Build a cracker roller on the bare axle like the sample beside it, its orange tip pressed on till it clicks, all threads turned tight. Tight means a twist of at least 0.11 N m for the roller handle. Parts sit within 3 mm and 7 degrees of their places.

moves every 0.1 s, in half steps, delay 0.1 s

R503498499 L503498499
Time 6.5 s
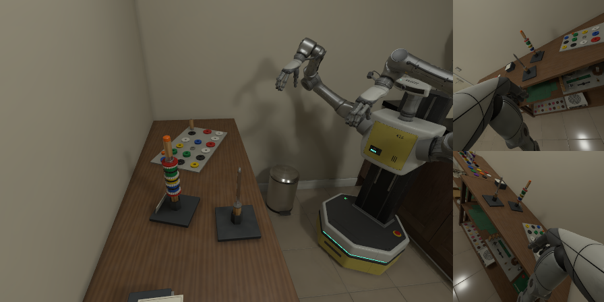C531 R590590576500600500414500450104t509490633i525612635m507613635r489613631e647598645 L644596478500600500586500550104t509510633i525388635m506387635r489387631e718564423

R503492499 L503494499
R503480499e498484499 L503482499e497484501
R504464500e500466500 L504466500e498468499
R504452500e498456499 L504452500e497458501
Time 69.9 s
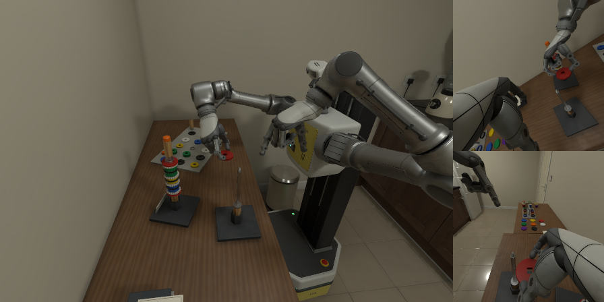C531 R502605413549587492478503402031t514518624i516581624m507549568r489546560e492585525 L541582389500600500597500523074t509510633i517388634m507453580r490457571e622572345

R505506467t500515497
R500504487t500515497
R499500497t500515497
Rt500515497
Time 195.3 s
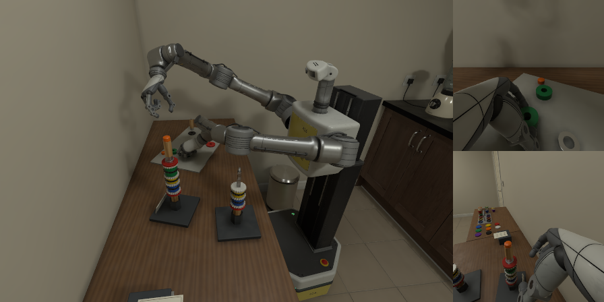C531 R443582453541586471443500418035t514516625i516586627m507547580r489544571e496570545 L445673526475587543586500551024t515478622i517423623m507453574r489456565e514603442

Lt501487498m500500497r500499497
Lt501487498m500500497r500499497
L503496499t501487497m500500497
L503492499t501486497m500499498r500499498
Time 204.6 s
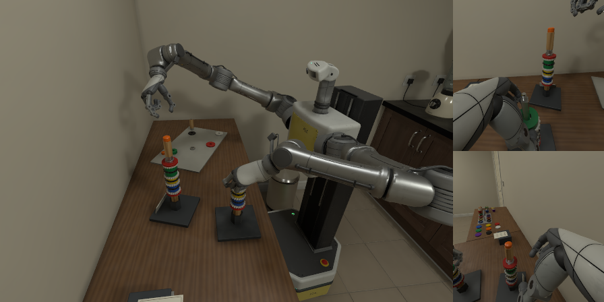C531 R443582452541587472443500418035t514516625i516586627m507547580r489544571e493575544 L511628406481587546592500538032t514483623i516416624m507453580r489457571e615580341

Re487536480
hold
hold
R504500506500498500500i500499500 L503498499
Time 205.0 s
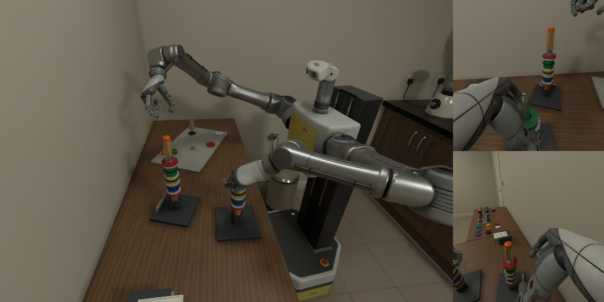C531 R443582452541587472443500418035t514516625i516586627m507547580r489544571e492580542 L511628406481587546592500538032t514483623i516416624m507453580r489457571e615580342

R505510521500490500500t500501500 L507494490
R507524539500482500500t500505499i500495499m500500499r500500499 L512490475
R510538561500472500500t500501499i500499499m499500500r500500501 L521486457
R512546575499466497500t500502500i500498500r500499500 L529484441
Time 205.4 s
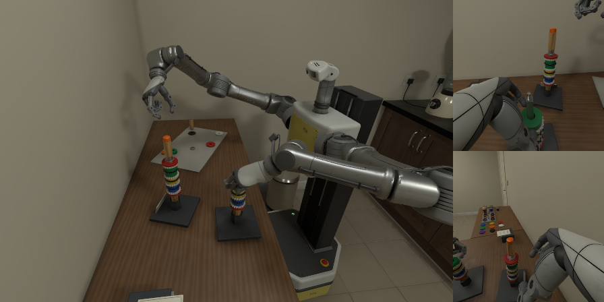C531 R444586457543587476451500413031t514518625i516583626m507547580r489544570e491583547 L513627402481587546592500538032t514483623i516416624m507453580r489457571e622580342

R516550581499462497500t500506500i501493499m500500498r500500498 L534482426
R515552583501460498500t500499499i500500498m501500500r500500501 L536480417
R515552583503460499500t499500500i500500499r500500501 L535480424
R515554583501460498500t500506497i500495497m500500498r500500498 L530480435
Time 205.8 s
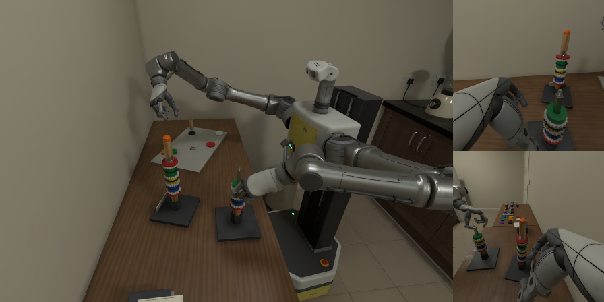C531 R447599477549586490480501402029t514519624i517581625m507547580r489543571e489592553 L521623384481587546592500538032t514483623i516416624m507453580r489457571e638581346

R514554585500460500500t500498499i500502500m500500501r500500501 L521484452
R514554585500460500500r500500501 L512490470
R516552586503460499500m500500502e500520518 L506494487
R516554586503460499500e504506524 L504496497
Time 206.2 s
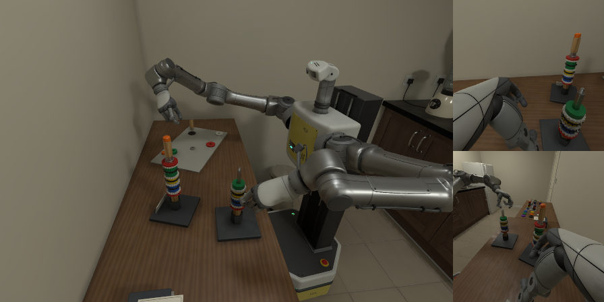C531 R450610495550587504508500400031t514518623i517583625m507547580r489543571e489598560 L524621376481587546592500538032t514483623i516416624m507453580r489457571e643580347

R516554586502460501500e503500526
R516554586502462501500e506496529
R515552588502462501500e511482532
R517552588500460500500e513464529 Le494506495
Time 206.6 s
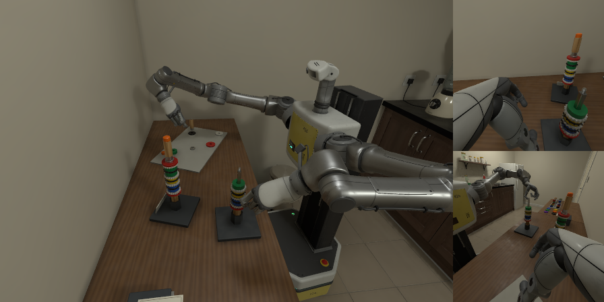C531 R453622513546587519535501407032t514517623i517583625m507547580r489543571e490597568 L524621376481587546592500538032t514483623i516416624m507453580r489457571e643580347

R515552588499460502500e514452522
R514552589499462502500e513450515
R511550590500462500500e512454504
R509548589502462501500e510460498
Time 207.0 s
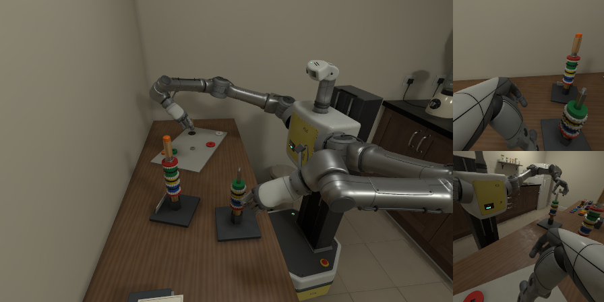C531 R455633529540587529557501418032t514517623i517583625m507547580r489544571e494587573 L524621376481587546592500538032t514483623i516416624m507453580r489457571e643581347

R506546588501460503500e507468495
R505546589499460502500e504478496
R501544589500460500500e503488495
R496540589502460501500e499496497
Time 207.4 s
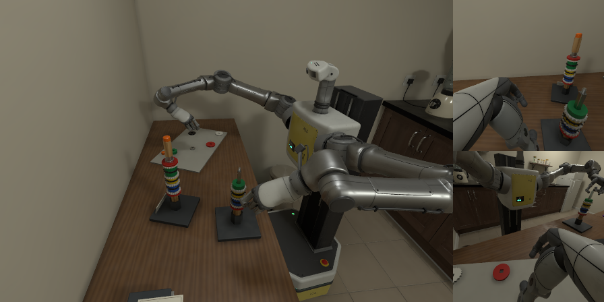C531 R455643548530588538578500437032t514517623i517583625m507547580r489544571e496582574 L524621376481587546592500538032t514483623i516416624m507453580r489457571e643581347

R492540589502460501500e498502499
R488538588502462501500e497512505
R484536586503462499500e497518505
R480534586503460499500e496516503
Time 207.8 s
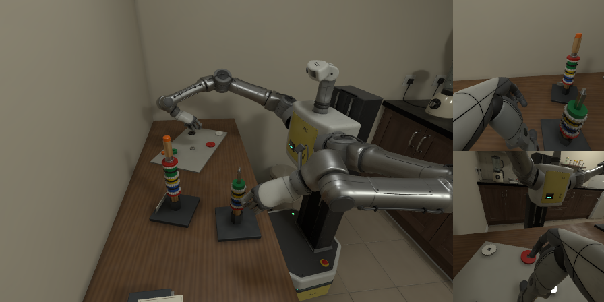C531 R453652567518588545592500461032t514517623i517583625m507547580r489544571e496584576 L524621376481587546592500538032t514483623i516416624m507453580r489457571e643581347

R476536584502460501500e496520507
R476536580502460501500e496524512
R479540570502464501500e496526512
R483542556502470501500
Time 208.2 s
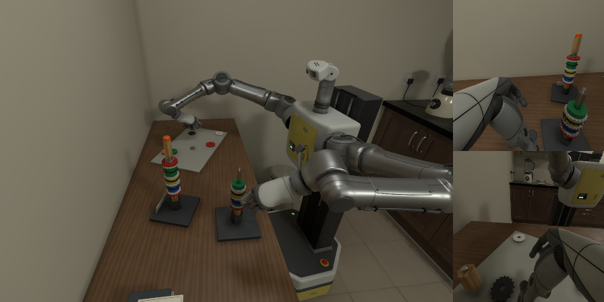C531 R447661585505587549600499491032t514517623i517583625m507547580r489544571e496588579 L524620376481587546592500538032t514483623i516416624m507453580r489457571e643581347

R490538538504480502500
R496530522
R499514511
hold
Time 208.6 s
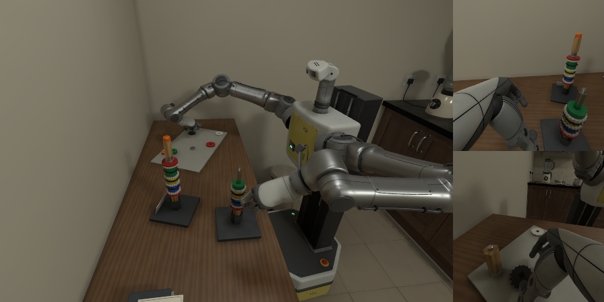C531 R445668591500587550600500500032t514517623i517583625m507547580r489544571e496591581 L524621376481587546592500538032t514483623i516416624m507453580r489457571e643581347

R502498501
hold
R502500501
hold
R501500503
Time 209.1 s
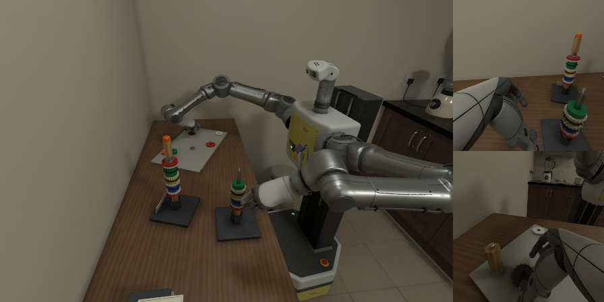C531 R445668591500586550600500500032t514517623i517583625m507547580r489544571e496591581 L524621376481587546592500538032t514483623i516416624m507453580r489457571e643581347

hold
R501500503
hold
hold
hold
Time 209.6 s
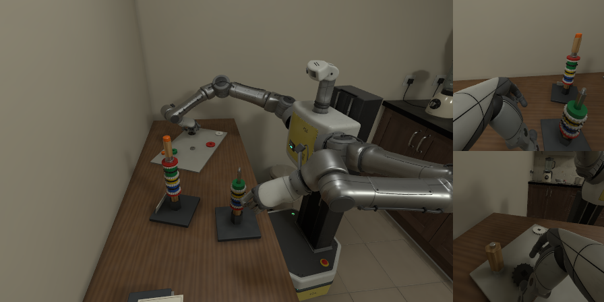C531 R445668591500586550600500500032t514517623i517583625m507547580r489544571e495592581 L524620376481587546592500538032t514483623i516416624m507453580r489457571e643581347

R502514510
R502528519
R501528516
R501516507
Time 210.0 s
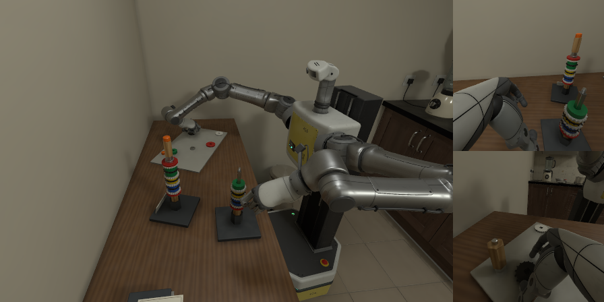C531 R444673594500587550600500500032t514517623i517583625m507547580r489544571e495595581 L524620376481587546592500538032t514483623i516416624m507453580r489457571e643581347

R502506501
hold
hold
Rt501502499i500499499
Rt501506499i500495499
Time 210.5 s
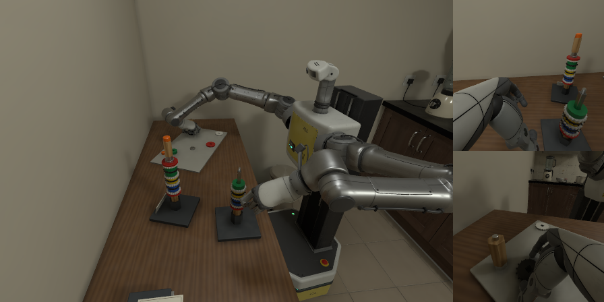C531 R445673594500586550600500500031t514518623i517583624m507547580r489544571e495595581 L524620376481587546592500538032t514483623i516416624m507453580r489457571e643581347

Rt501505499
Rt500499500i500499500
Rt500503499i501496499m500500499r500500499
Rt500504499m500500497r500500497
Rt500505499i500496499
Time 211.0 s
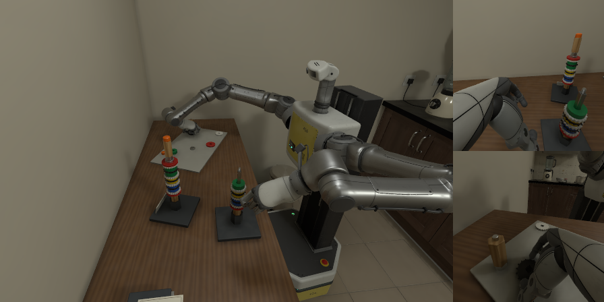C531 R445673594500586550600500500027t515521622i517580623m507547580r489544571e495595581 L524620376481587546592500538032t514483623i516416624m507453580r489457571e643581347

Rt500506499i500495498m500500497r500500497
Rt500507499i500493498m500500497r500501497
Rt500508499i501493498m500500497
Rt500509499i501492498m500500497r500501498
